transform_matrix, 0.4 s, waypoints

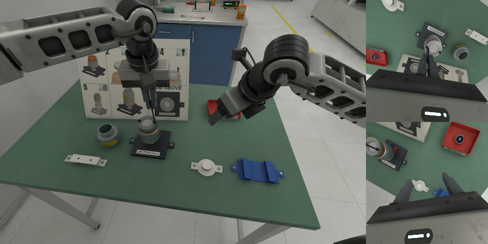R 412 -194 181, 39 15 -91, 36 -93 0, 75. L 485 -4 192, 3 0 -100, 17 98 1, 4. Base. Head -12 47. Camera 118 -17 500, 67 -14 -73, -21 -98 0
right matrix: 0.848 0.359 0.390 0.412 0.325 -0.933 0.152 -0.194 0.419 -0.002 -0.908 0.181; gripper: 0.075
left matrix: -0.984 0.174 0.035 0.485 0.174 0.985 0.002 -0.004 -0.034 0.008 -0.999 0.192; gripper: 0.004
base: 0.000 0.000 0.000
head: -0.208 0.820

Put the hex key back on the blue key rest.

right matrix: 0.980 -0.018 0.197 0.410 -0.074 -0.957 0.280 -0.166 0.183 -0.289 -0.940 0.201; gripper: 0.016
left matrix: -0.993 -0.110 0.038 0.483 -0.111 0.994 -0.003 -0.004 -0.038 -0.007 -0.999 0.205; gripper: 0.000
